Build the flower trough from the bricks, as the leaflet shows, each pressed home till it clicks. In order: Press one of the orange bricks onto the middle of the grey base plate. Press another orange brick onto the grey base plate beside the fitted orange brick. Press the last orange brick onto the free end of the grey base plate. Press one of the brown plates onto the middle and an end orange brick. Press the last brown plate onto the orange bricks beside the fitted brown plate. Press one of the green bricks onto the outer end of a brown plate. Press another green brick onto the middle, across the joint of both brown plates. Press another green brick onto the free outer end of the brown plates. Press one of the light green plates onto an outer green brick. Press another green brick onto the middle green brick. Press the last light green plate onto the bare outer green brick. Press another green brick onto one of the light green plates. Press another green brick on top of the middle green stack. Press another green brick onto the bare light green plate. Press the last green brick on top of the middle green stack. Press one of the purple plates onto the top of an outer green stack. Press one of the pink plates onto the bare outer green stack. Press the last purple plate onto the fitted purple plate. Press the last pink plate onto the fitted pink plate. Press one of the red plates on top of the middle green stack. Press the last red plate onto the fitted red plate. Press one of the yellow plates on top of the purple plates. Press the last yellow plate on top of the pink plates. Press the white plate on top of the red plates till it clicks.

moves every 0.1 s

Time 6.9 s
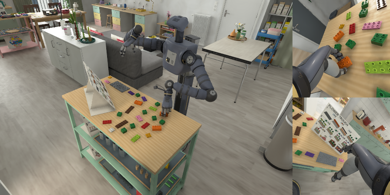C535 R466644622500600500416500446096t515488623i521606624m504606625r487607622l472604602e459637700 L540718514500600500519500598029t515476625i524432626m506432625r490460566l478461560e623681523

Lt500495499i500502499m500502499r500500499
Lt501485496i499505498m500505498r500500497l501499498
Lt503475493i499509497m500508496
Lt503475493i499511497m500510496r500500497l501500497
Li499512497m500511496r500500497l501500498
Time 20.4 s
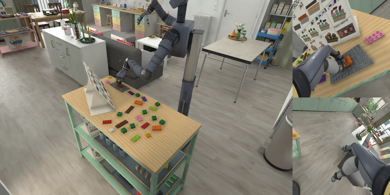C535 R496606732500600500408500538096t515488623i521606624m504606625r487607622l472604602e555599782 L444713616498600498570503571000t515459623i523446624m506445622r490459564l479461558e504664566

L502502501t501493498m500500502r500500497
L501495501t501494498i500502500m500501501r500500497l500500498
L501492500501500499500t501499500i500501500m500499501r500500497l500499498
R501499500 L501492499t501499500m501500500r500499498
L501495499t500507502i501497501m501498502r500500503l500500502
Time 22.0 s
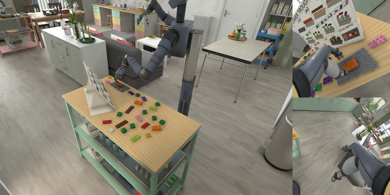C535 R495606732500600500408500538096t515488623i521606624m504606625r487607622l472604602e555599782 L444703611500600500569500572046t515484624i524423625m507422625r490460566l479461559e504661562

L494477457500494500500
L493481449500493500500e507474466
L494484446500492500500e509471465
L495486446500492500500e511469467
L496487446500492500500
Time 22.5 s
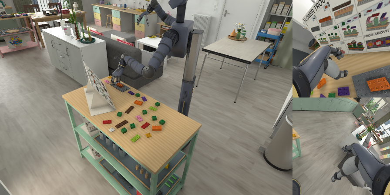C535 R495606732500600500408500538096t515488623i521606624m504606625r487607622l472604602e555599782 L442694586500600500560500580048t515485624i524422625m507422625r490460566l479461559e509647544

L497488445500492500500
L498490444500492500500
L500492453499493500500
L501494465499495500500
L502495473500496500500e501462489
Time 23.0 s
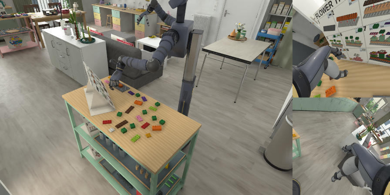C535 R495606732500600500408500538096t515488623i521606624m504606625r487607622l472604602e555599782 L441689559500600500548500587048t515485624i524422625m507422625r490460566l479461559e515627531

L502495474500496500500e499458491
L502495475500496500500e504473493
L503496475500496500500
L504497474500496499500
L505497472499496500500
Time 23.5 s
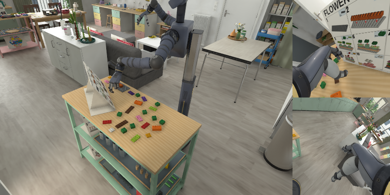C535 R495606732500600500408500539096t515488623i521606624m504606625r487607622l472604602e555599782 L443687545500600500542500591048t515485624i524422625m507422625r490460566l479461559e521620527

L506496468499495500500
L511495459500493500500
L515494451500492500500
L521495447499492500500e533515498
L525495449499492500500e532512499
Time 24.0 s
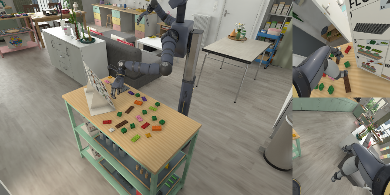C535 R495606732500600500408500538096t515488623i521606624m504606625r487607622l472604602e555599782 L451684521500600500530500595048t515485624i524422625m507422625r490460566l479461559e536631527

L529496452499492500500e533511500
L533497455499492500500e533515503
L537498459499492500500e534521508
L540500462500493500500e534522511
L544501466500493500500e534521513
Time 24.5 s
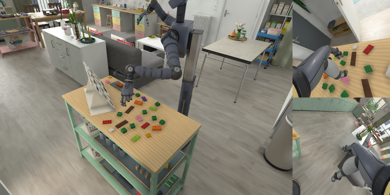C535 R495606732500600500408500538096t515488623i521606624m504606625r487607622l472604602e555599782 L471683499500600500516500599048t515485624i524422625m507422625r490460566l479461559e555641530

L547503469499493500500e534517513
L548504472499494500500e533519517
L549506475500494500500e532517518
L550509477500494500500e531515519
L550512478499495499500e528516522
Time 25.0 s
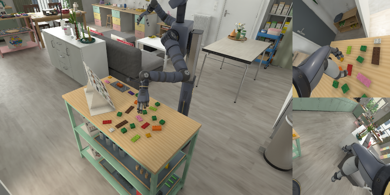C535 R495606732500600500408500539096t515488623i521606624m504606625r487607622l472604602e555599782 L498687485500600500505500600048t515485624i524422625m507422625r490460566l479461559e573650539

L550516480499495499500
L548521482500495500500
L545527482500496500500
L537532484500497500500
L525535489500498500500
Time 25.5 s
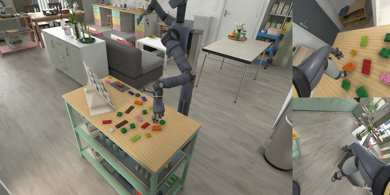C535 R495606732500600500408500538096t515488623i521606624m504606625r487607622l472604602e555599782 L522700476500600500497500600048t515485624i524422625m507422625r490460566l479461559e585655550

L513533494
L505525498499499500500
L501515500e499503502
L499507501
hold
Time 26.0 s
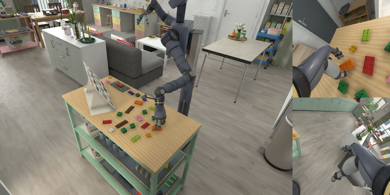C535 R495606732500600500408500539096t515488623i521606624m504606625r487607622l472604602e555599782 L524710475500600500496500600048t515485624i524422625m507422625r490460566l479461559e585658553

L500500500
hold
L500502500
L500506501
L501511501
L501514501
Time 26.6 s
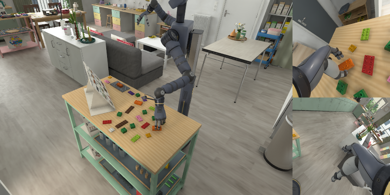C535 R495606732500600500408500539096t515488623i521606624m504606625r487607622l472604602e555599782 L524713475500600500496500600048t515485624i524422625m507422625r490460566l479461559e585659553

L501514501
L500511500
L500507500
hold
hold
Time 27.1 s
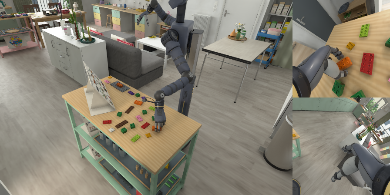C535 R495606732500600500408500538096t515488623i521606624m504606625r487607622l472604602e555599782 L524718475500600500496500600048t515485624i524422625m507422625r490460566l479461559e583660554

hold
Lt500495500i500505500m500505500
hold
Lt500495500i500505500m500505500
Lt500496500i500505500m500505500
Lt500496500i500505500m500505500
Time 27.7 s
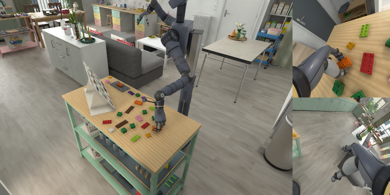C535 R495606732500600500408500539096t515488623i521606624m504606625r487607622l472604602e555599782 L524718475500600500496500600036t515479624i524428625m507428625r490460566l479461559e584660554

Lt500496500i500505500m500505500
Lt500496500i500505500m500505500
Lt500499500i500505500m500505500
Lt500497499i499502499m500501499
Lt501487497i499505498m499504498r500500498l500500499
Lt502477493i498508497m499508496r500500497l500500497
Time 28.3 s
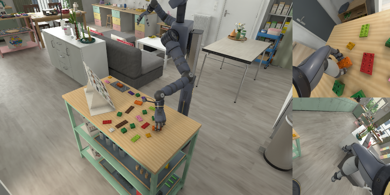C535 R495606732500600500408500539096t515488623i521606624m504606625r487607622l472604602e555599782 L524718475500600500496500600028t515477624i524434625m506433625r490460565l479461559e584660554

Lt502475493i498511497m499510496
Li498512497m500511496r500500497l501500497
L500497500r500500497
L500489500l501499498
L496482505501499500500r500500497l500500498
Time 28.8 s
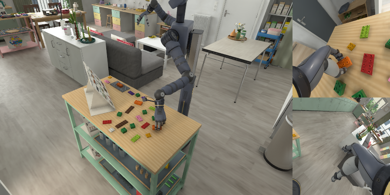C535 R495606732500600500408500539096t515488623i521606624m504606625r487607622l472604602e555599782 L524715475500600500496500600026t515475624i523433625m506433625r490460560l479460554e584660554

L487481518501497500500
L478483529500495499500r500499497l500500498
L472487538500493499500e489511504
L469491542500493500500e485512504
L469494544500494500500r499499499l500499499e482514505
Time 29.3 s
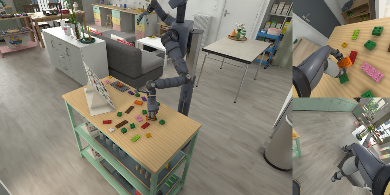C535 R495606732500600500408500539096t515488623i521606624m504606625r487607622l472604602e555599782 L510707493500600500486500599026t515475624i523433625m506433625r490459557l479460552e580664556

L469496544501496500500e480514506
L470497545e480513506
L470497545501501500500r500499499l500499499e481512505
L471498545500503500500e482511505
L471499546500506500500e482509505
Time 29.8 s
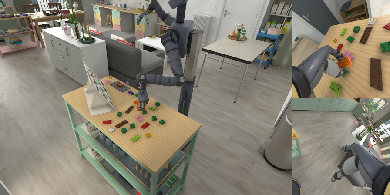C535 R495606732500600500408500539096t515488623i521606624m504606625r487607622l472604602e555599782 L494706517500600500486500599026t515475624i523433625m506433625r490458556l478458551e570671559

L472499546501509500500e483507505
L473500547501511499500e484507505
L475500547501513499500e485506504
L475500547500515500500e486506503
L475501548500516500500e486505503
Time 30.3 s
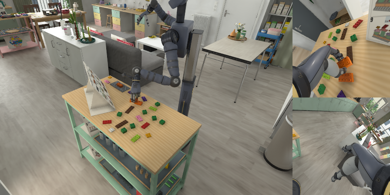C535 R495606732500600500408500539096t515488623i521606624m504606625r487607622l472604602e555599782 L479706543501600499510501600026t515475624i523433625m506433625r490458556l478458551e561674561

L476501548501517500500e485505504
L478502549501518500500t501478493i499512496r500499500e484504504
L479502549501518500500e484504504
L480502549501518500500e482504505
L480503550501518500500e481505507
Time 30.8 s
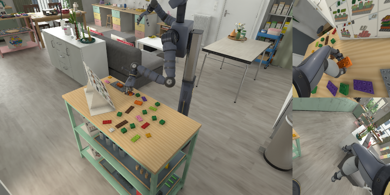C535 R495606732500600500408500539096t515488623i521606624m504606625r487607622l472604602e555599782 L467707569501600500542500591026t514475624i523434625m506433625r490457556l478458551e552676563

L481503550501518501500e481506508
L483504550501518500500e481506510
L484505551500518500500e480506513
L485505549500515500500e480505515
L487506543501511500500
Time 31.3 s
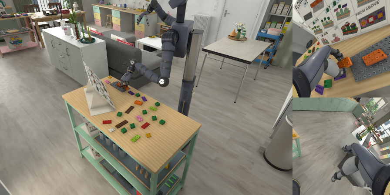C535 R495606732500600500408500538096t515488623i521606624m504606625r487607622l472604602e555599782 L457709596501600499567500574026t514475624i524434625m506433625r490457556l478458551e540680569

L490508533501507500500
L495511518
L499511505
hold
hold
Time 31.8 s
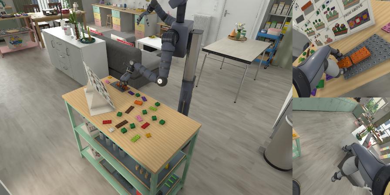C535 R495606732500600500408500538096t515488623i521606624m504606625r487607622l472604602e555599782 L455714602501600500570499571026t514475624i524434625m506433625r490457556l478458551e538681574

L500500500
hold
L499501501500499501500
L498502503500498502500
L497502505500498502500
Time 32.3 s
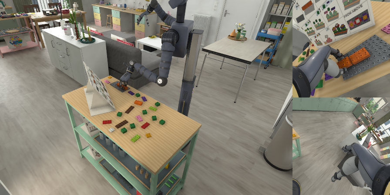C535 R495606732500600500408500539096t515488623i521606624m504606625r487607622l472604602e555599782 L455714603499600500569501572026t514475624i524434625m506433625r490457556l478458551e538682575

L498501503500498501500
hold
L500500500
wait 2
L500501500
L500502499
hold
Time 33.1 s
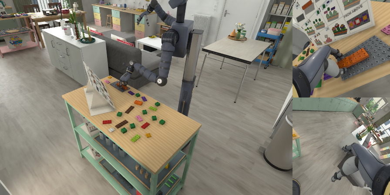C535 R495606732500600500408500539096t515488623i521606624m504606625r487607622l472604602e555599782 L454715604499600500568501573026t514475624i524434625m506433625r490457556l478458551e537682576

L501501499t503477493i499511497
L501501500
L500501501
hold
L499501501
L500502500
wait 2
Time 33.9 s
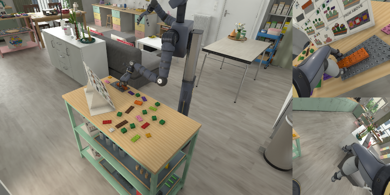C535 R495606732500600500408500538096t515488623i521606624m504606625r487607622l472604602e555599782 L454715604499600500568501573026t515475624i524434625m507433625r490457556l478458551e538682576

L500501500t502486497i499507499m499507498
L500500500t500498500i500501500m500501500
L500497500t500501500i500499500m500499500
L500493500t500502500i500498500m500498500
L500487499t500503500i500496500m500497500
L500484500t500505500i500493500m500494500r500501501l500501501
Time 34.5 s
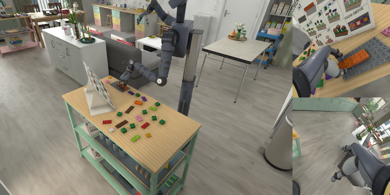C535 R495606732500600500408500539096t515488623i521606624m504606625r487607622l472604602e555599782 L454712604499600500568501573032t514478624i524431626m506431625r490457556l478458551e537682576

L500489500t500505500i500493500m500493500r500500503
Lr500501504l501502505
Lr500501503l501501504
L500500500r500503504
Lt501494500i500505500m500504500r500502506l500501505
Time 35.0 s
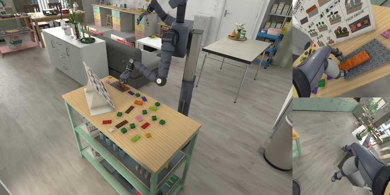C535 R495606732500600500408500539096t515488623i521606624m504606625r487607622l472604602e555599782 L454710604499600500568501573043t514482624i524424626m506424625r490460562l479460556e536682576

L501499501t501487500i500513500m500512500
L502499502i500513500m500512500
L502499502t500489500i499514500m500512500
L503500502t500491500i499507500m500505500
L503501503t500497500i500505500m500505500
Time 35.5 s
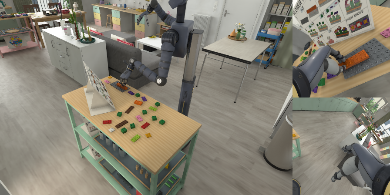C535 R495606732500600500408500539096t515488623i521606624m504606625r487607622l472604602e555599782 L455709605499600500568501573010t515465624i523442626m506439625r490460566l478461560e536682576

L502502503t500497500m500504500
L502504502t500497499i500503499m500504499
L502506502t500498500i500500499m500502500
L502508501
L501510501e502500497
